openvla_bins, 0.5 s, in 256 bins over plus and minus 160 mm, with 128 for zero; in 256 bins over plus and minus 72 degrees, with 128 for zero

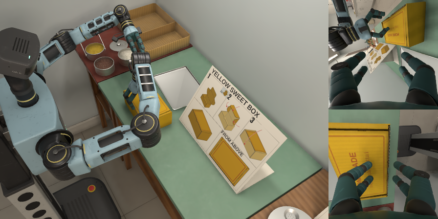R -115 -31 1281, -11 69 71, -87 28 -41, 44, tips 19 -31 131, 19 29 131, -19 30 131, -19 -32 131. L -110 -255 1341, 40 88 -24, 3 25 97, 75, tips 19 46 131, 19 -45 131, -19 -45 131, -19 46 131. Base. Camera 1065, 0 -65 -76

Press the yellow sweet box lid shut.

128 124 53 133 135 121 100 128 129 128 128 128 128 128 128 128 128 130 128 128 128 127 128 128 128 172 128 128 128 128 128 128 128 128 128 128 128 128 128 128 128
